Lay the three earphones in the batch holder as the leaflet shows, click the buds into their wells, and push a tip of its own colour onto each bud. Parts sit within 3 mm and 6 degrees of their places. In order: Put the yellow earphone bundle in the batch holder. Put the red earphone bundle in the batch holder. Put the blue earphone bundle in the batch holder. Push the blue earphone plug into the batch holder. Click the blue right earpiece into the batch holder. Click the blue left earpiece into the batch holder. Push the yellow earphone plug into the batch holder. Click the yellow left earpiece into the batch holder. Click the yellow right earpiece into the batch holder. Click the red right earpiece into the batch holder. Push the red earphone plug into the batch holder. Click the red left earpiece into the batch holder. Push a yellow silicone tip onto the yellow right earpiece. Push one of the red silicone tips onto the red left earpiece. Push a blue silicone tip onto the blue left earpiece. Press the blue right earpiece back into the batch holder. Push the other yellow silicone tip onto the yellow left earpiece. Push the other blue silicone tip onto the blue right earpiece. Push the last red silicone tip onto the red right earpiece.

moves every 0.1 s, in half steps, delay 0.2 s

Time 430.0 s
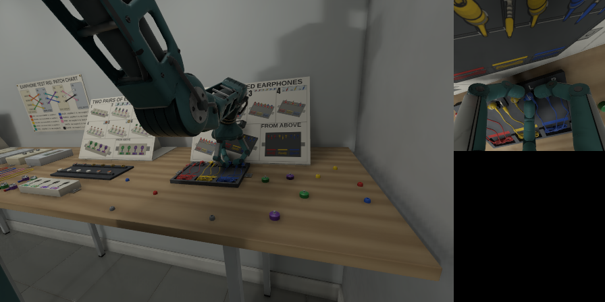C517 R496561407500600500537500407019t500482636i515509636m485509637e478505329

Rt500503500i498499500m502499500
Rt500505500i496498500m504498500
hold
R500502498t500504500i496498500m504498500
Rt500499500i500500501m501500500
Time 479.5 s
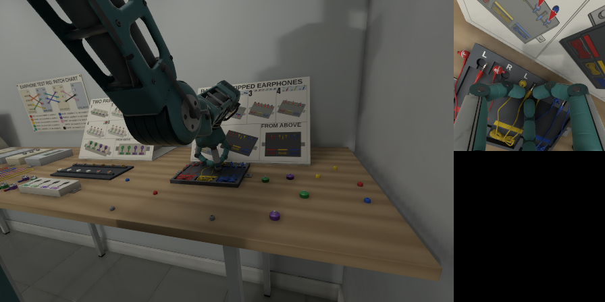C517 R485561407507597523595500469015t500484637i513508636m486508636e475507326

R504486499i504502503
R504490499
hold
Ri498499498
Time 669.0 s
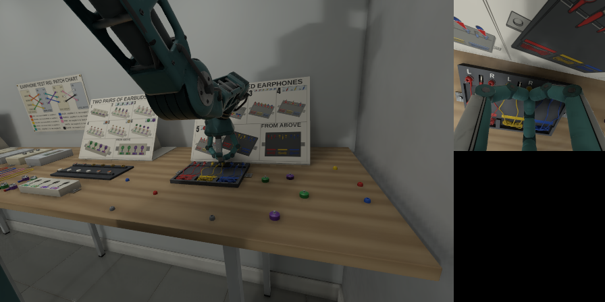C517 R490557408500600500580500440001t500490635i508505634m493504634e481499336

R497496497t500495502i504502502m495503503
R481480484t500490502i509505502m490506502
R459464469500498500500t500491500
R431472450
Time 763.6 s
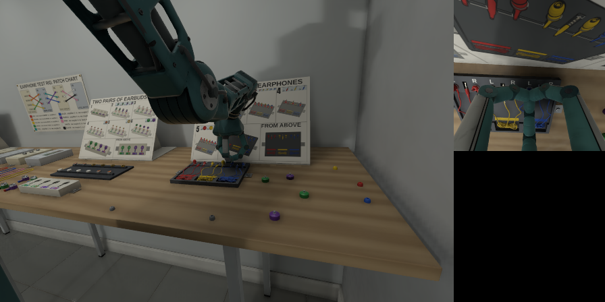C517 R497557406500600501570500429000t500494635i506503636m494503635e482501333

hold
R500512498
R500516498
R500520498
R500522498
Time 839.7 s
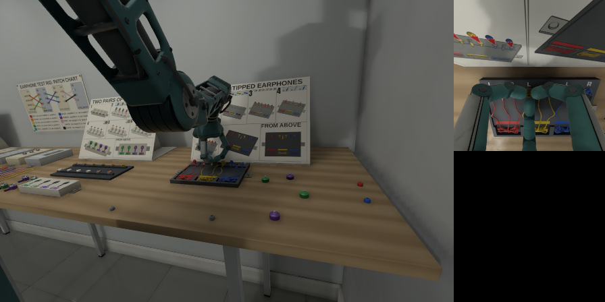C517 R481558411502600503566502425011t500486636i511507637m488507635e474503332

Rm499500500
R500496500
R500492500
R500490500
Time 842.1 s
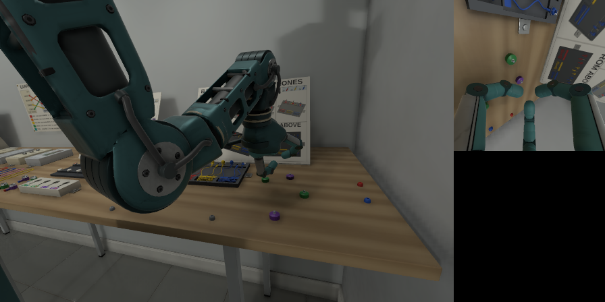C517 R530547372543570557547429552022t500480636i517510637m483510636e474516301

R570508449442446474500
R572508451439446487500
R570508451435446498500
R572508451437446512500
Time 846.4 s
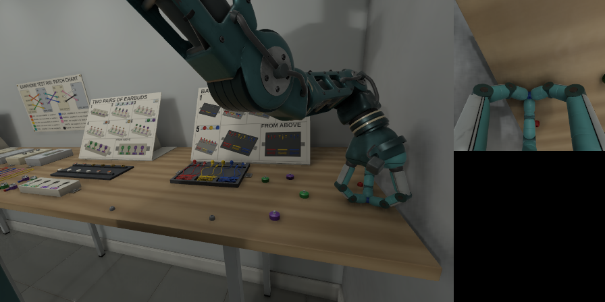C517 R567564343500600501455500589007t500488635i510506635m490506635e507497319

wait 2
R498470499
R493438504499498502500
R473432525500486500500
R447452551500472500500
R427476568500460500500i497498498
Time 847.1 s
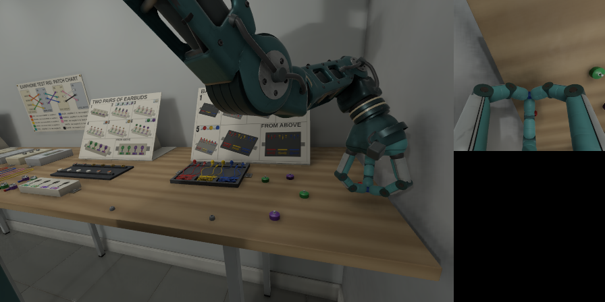C517 R565555345500600501452499588007t500488635i510506636m490506635e504498319

R419492579498452500500
R418500581500446500500
R418500581500442502500
R417502579500440502500
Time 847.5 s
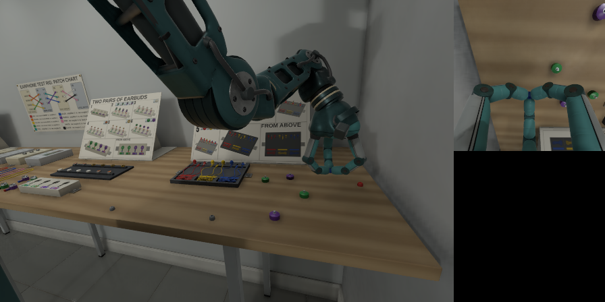C517 R551552358500600500430500571007t500488635i510506636m490506635e496502322

R417502579500438500500
R418502581502438500500
R418500581502438500500
R418500581502442501500
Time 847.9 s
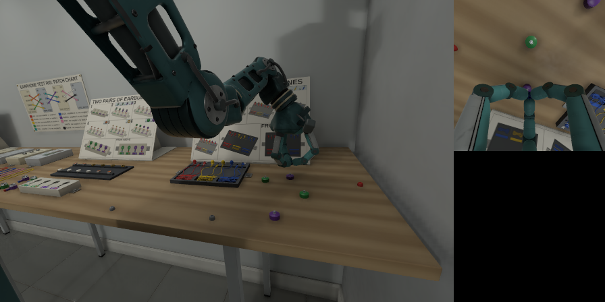C517 R534552375500600499406500534007t500488635i510506636m490506635e485505325

R419500579500448502500
R427500570500458502500
R437500562502468500500
R452500547502478500500
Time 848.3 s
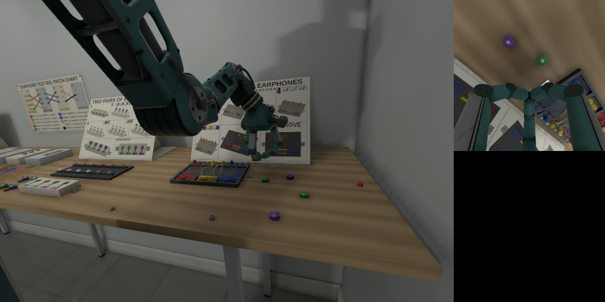C517 R517552392500600499400500495007t500488635i510506636m490506635e478504329

R465500534502486500500
R482500517
R493500506
R500500500500500502500t500501500m503498499
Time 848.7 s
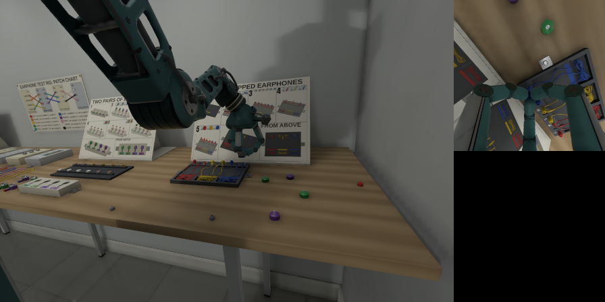C517 R507552401500600500402500480007t500488635i510506636m490506635e474502334

R502500500
Ri497498497
Rt500502499i497498497
Ri497497497
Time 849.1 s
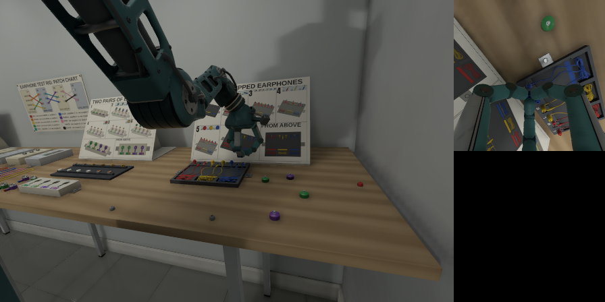C517 R507552401500600500402500480006t500488636i510506636m490506636e474502334

hold
R498502500
R495514503
R494528508m502498498
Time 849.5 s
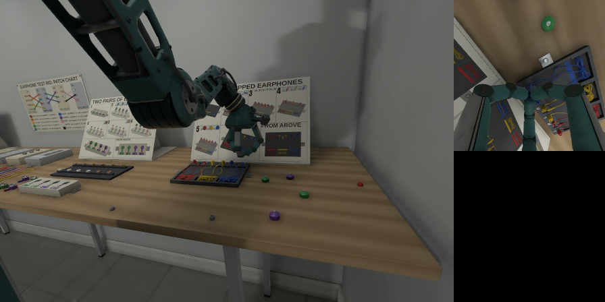C517 R507552402500600500402500480006t500488636i510506635m490506636e474502334

R495526505m502498498
R499516502
R500510500
R500508500
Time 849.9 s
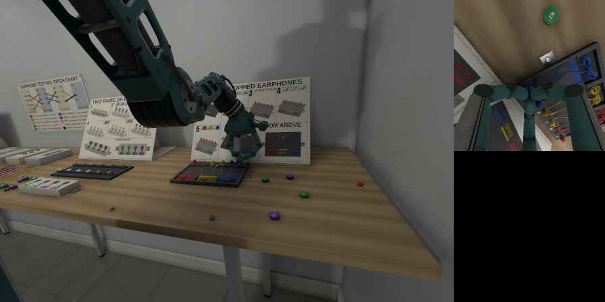C517 R506557403500600500402500480006t500488636i510506635m490506636e473502335

R500506500
R500506500
R500506500
R500506500i497497498m503497498
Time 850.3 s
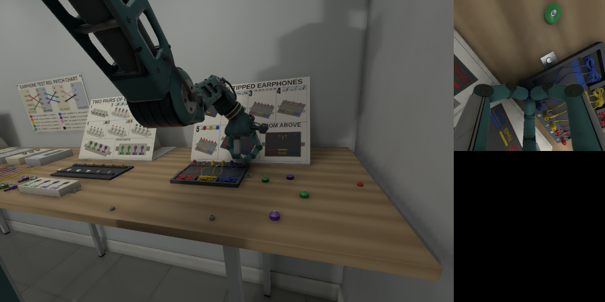C517 R506558403500600500402500480007t500488636i510506635m490506636e473502335

hold
hold
hold
R500504500
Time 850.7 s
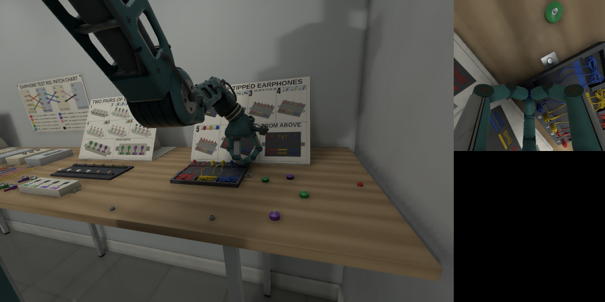C517 R506559403500600500402500480007t500488636i510506636m490506636e473502335

R500506500
R500508500
R500510500
hold
hold
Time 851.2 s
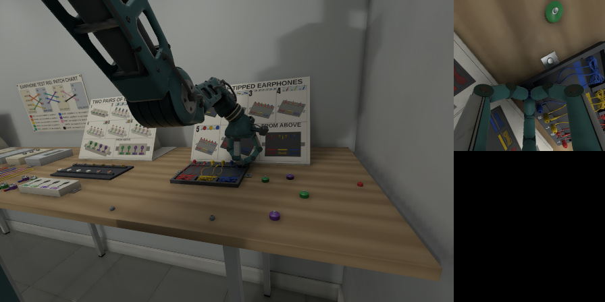C517 R506560403500600501402500480007t500488636i510506635m490506636e473501335

hold
R500504500
R500500500i497497498m503497497
R500496500i497497498m503497497
R500494500
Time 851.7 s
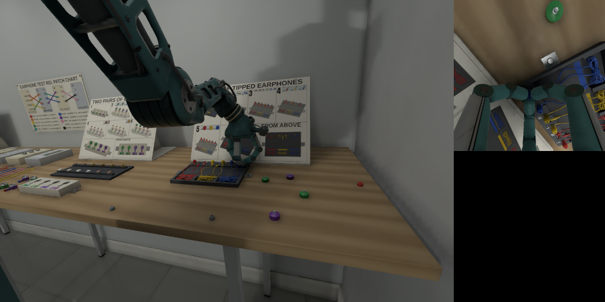C517 R506560403500600501402500480007t500488636i510506635m490506636e473501335

R500494498i497497498m503497498
Ri497497498m503497498
Ri497497498m503497498
Ri498497497m503497497
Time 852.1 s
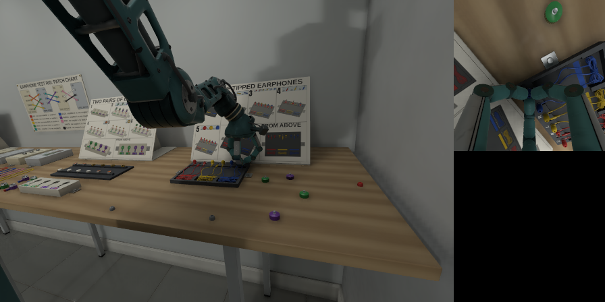C517 R506559403500600500402500480006t500488636i510506636m490506636e473502335

R500498500i498497497m503497497
Ri498497497m503497497
Ri498498499m502498498
R502496500t500501500i499499500m501499500
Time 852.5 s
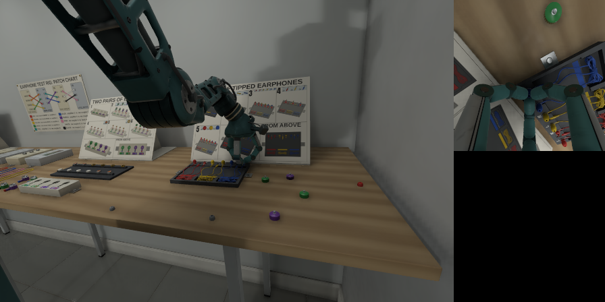C517 R506559403500600500402500480006t500488636i510506636m490506636e473502335

Rt500499500i501500500m499500500
R502494500t500498500i501501500m499501500
R500494500t500497500i502501500m498501500
R500492500t500497500i503502500m497502500
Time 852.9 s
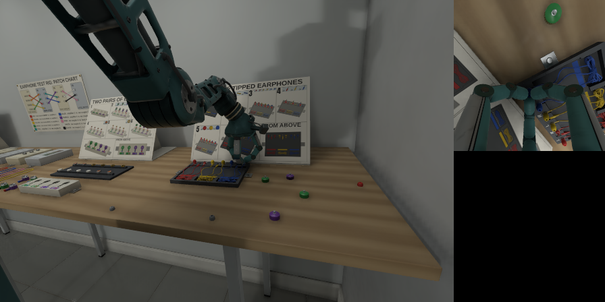C517 R506558403500600500402500480007t500488636i510506636m490506637e473502335

R500492500
R500494500i502501500
hold
hold
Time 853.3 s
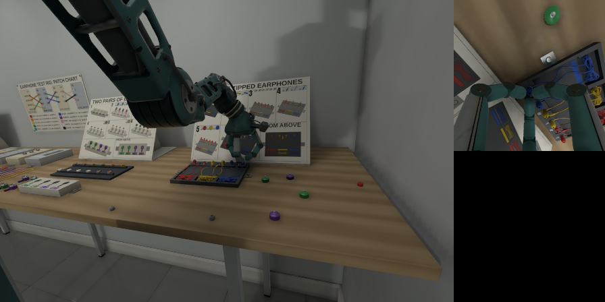C517 R506557403500600500402500480013t500485636i513507636m487507636e473502335

hold
R519482487500506500500t500496500i503502500m496502500
R540468471500516498500
R569474453501530498500
R586490443501542498500
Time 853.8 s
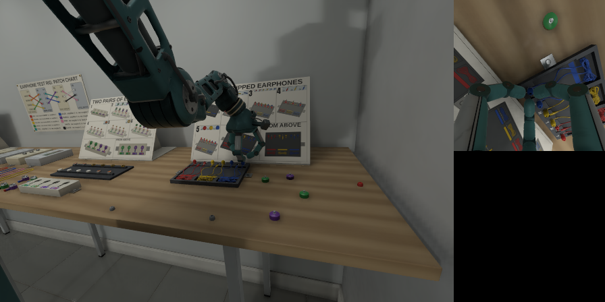C517 R509554401500600501402500483018t500483636i515509636m485509636e474502334

R597500436503554497500
R595502436503560495500
R595502436503566495500
R595500436505568497500
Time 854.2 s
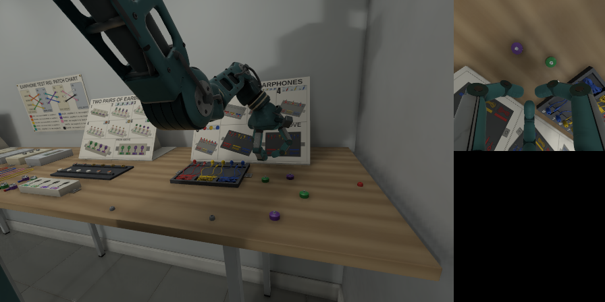C517 R527552389502600503401502515022t500481636i516510636m483510636e480503331

R597498436505568497500
R597498436505566497500
R596500438505562497500
R594502439506556499500
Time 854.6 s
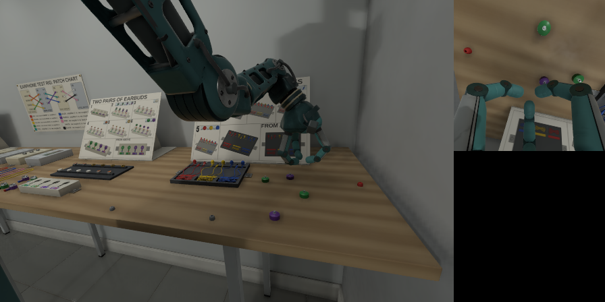C517 R547552376506600504420502560022t500481636i517510636m483510636e490500330

R585500443504546499500
R572500451504536499500
R555506463501522498500
R537510474501512498500
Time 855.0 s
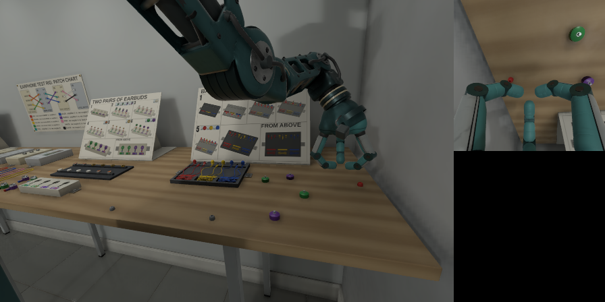C517 R565552363509599505448500585022t500481636i517510636m483510636e503493329

R518508489
R505504497500502500500
hold
hold
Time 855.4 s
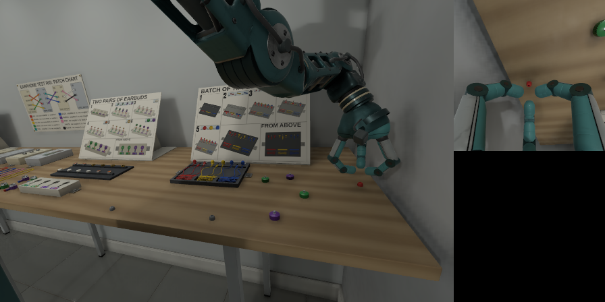C517 R572554359510599506455499589022t500481636i517510636m483510636e509489328

hold
R505524503501500498500
R508546506502500493500
R507550504502500493500
R505536503503500495500
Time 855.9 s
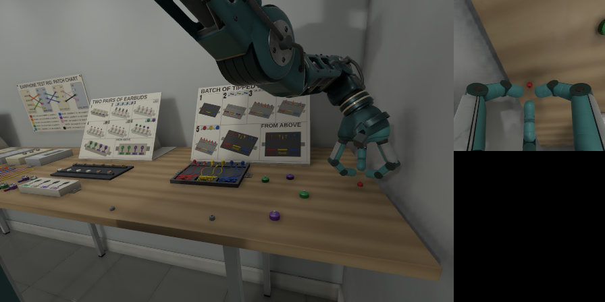C517 R573557359511599506456500590022t500481636i517510636m483510636e510488328

R502518501
hold
hold
R500504500i501500501
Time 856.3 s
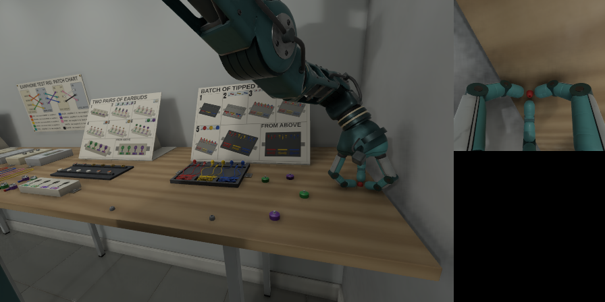C517 R574563360514599507456500590022t500481636i516509636m483510636e511486330

hold
R500504500i501501502
hold
hold
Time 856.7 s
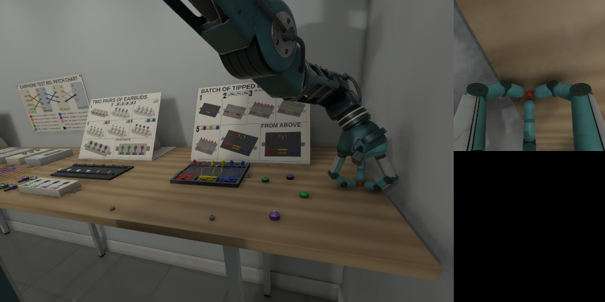C517 R574564360514599507455500590022t500481636i516509635m483510636e511486330

Rt500505501i497498502m504498500
Ri497498501
Ri497498501m504497500
R502504500t500505500i497498501m504497500
Ri497498501m504497500
Rt500505500i497498501m504497500
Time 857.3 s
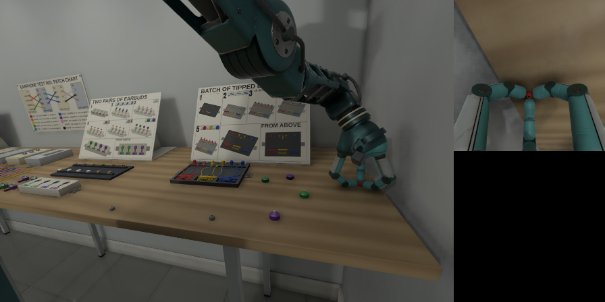C517 R574564360514599507455500590013t500485637i513507635m487508637e511486330

Rt500505500i499500501m505497500
Rt500501498i499499499m502499498
Rt500502497i496498497m504498496
Rm504498495
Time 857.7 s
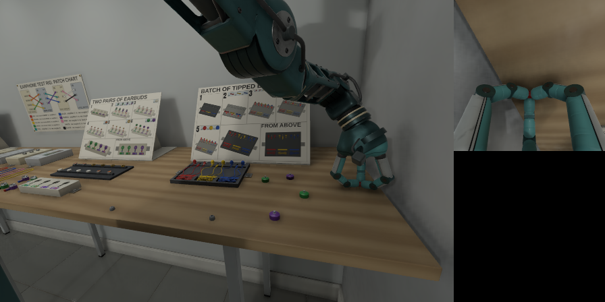C517 R574563360514599507455500590006t500490637i510506636m490506638e511485330

hold
Rm504498497
hold
hold
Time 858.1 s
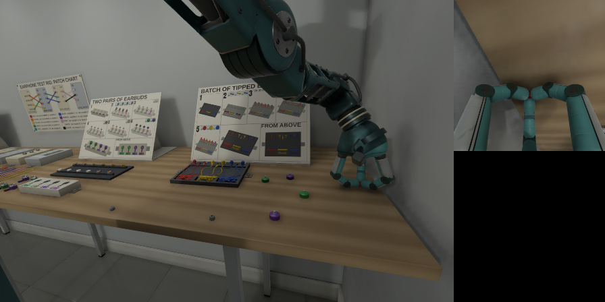C517 R574564360514599507455500590006t500489636i510506635m490506636e511485330

R500470500
R495438503500498500500
R466436519498488500500
R428456535496478501500
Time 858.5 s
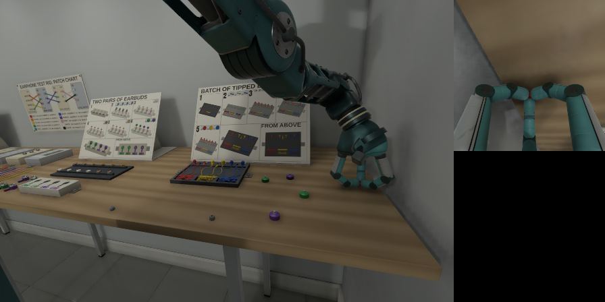C517 R574560360514599507455500590006t500489636i510506635m490506636e509489328

R403478550496468501500
R395492556497462503500
R393500557495458503500
R395500556495454503500
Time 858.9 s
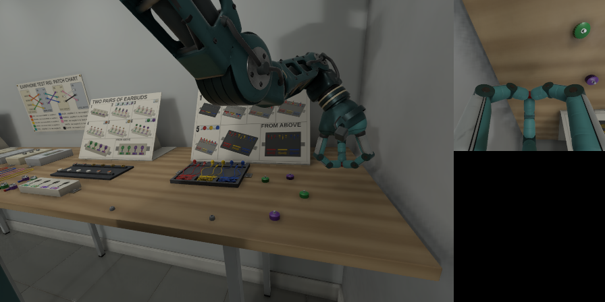C517 R559552368512599508441501581006t500489636i510506635m490506636e496498328

R394500554495452503500
R394500554497450503500
R395502556497448503500
R395502556499446502500
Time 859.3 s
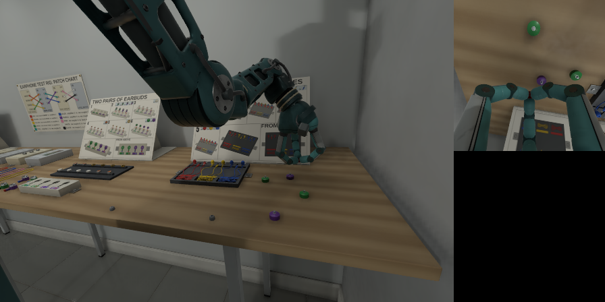C517 R540552378508599507420502560006t500489636i510506635m490506636e487502328

R395500556499446502500
R397500556499448502500
R395500556499450502500
R396500554501454504500
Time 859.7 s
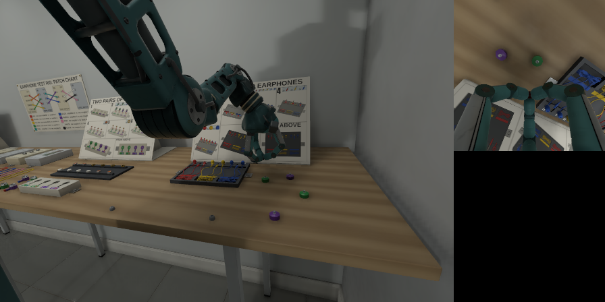C517 R517552390505600508403502526006t500489636i510506635m490506636e476505329

R395500556501456504500
R397500556500460502500
R406500551500466502500
R418500544500474502500
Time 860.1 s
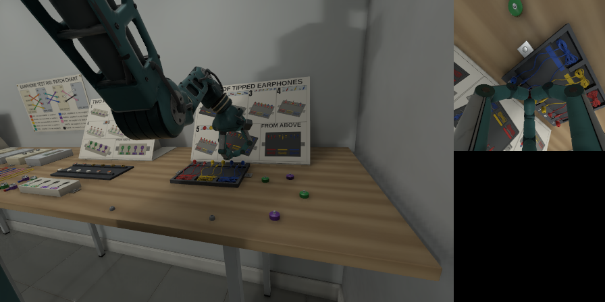C517 R496552401500600508400501492006t500489636i510506635m490506636e468505331

R436500533500482502500
R455498524502488501500
R476500512
hold
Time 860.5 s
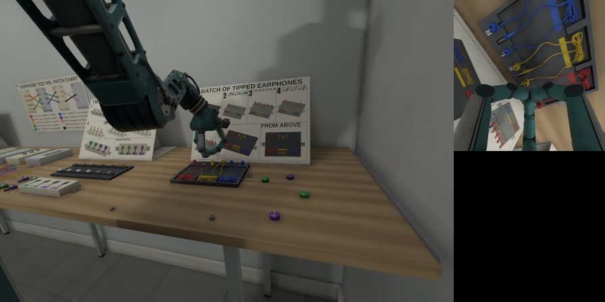C517 R478552411498600507404500472006t500489636i510506635m490506636e461502336

hold
Rt500502499i496497497m504499498
hold
hold
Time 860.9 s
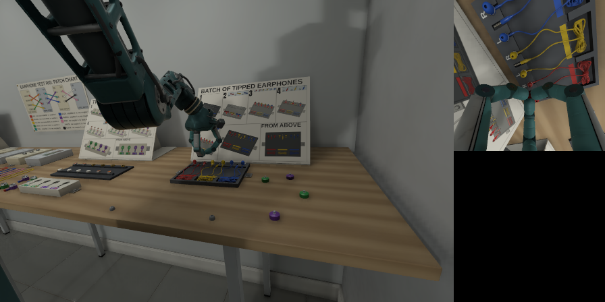C517 R475552412498600508405500470006t500489636i510506635m490506636e460501337

R497514503
R494528508
R493528506
R497516503
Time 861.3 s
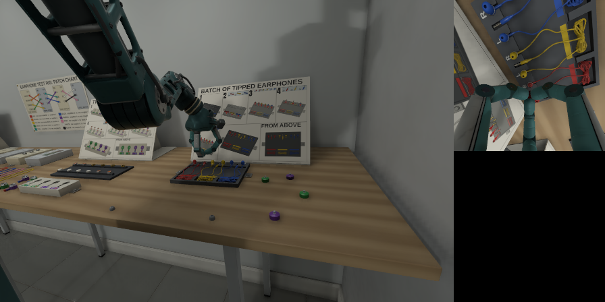C517 R474554413498600508405500470006t500489636i510506635m490506636e460501337

R498510500
R500508500
R500508500
R500506500
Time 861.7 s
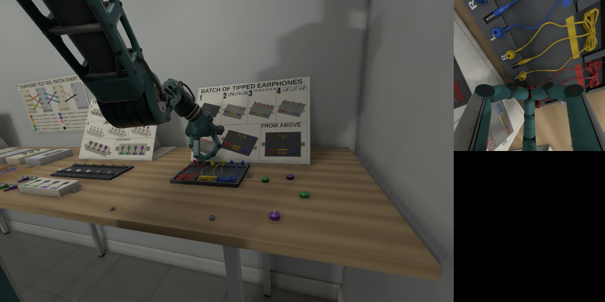C517 R474557414498600508405500470006t500489636i510506635m490506636e460501338

R500506500
R500508500
hold
hold
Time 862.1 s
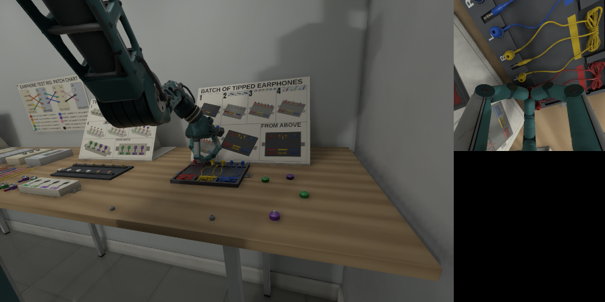C517 R474558414498600508405500470006t500489636i510506635m490506636e460500338

hold
R501502498
R501498498
R502500500
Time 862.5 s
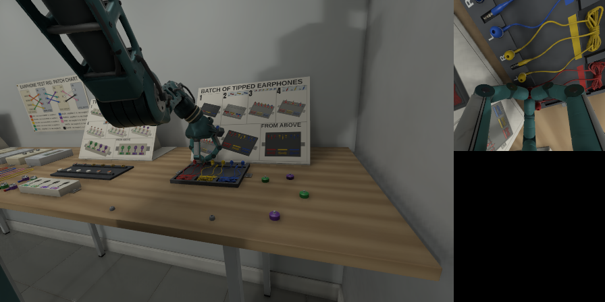C517 R474558414498600508405500470006t500489636i510506635m490506636e460500338

R502504500
R502506500t500501499i495497496m504499497
Rm504499497
R500506500m505499498
